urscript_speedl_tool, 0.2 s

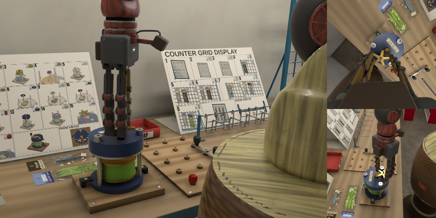R -83 216 651, -1 100 0, 19 0 98, 52. Camera 385, 1 28 96, 100 -2 0

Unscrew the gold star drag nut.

speedl(in_tool([0.004, -0.001, 0.000, 0.00, 0.00, -1.97]), a=5)
rq_move(174)
